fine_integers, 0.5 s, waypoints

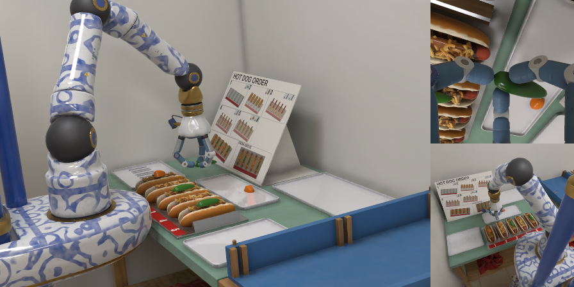R 440 177 75, 1 -1 -100, 98 -21 1, 19, tips 0 -18 131, 15 7 132, -15 7 132. Base. Camera -301 -1544 609, 41 88 -24, 89 -44 -9
44042,17716,7521,24312,19730,78,1867,0,-1801,13106,1545,738,13218,-1516,742,13220,0,0,0

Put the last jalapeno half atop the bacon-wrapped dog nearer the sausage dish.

34559,17479,8838,22312,22017,-24,1529,0,-1774,13122,1289,686,13067,-1316,742,13120,-2,14,0
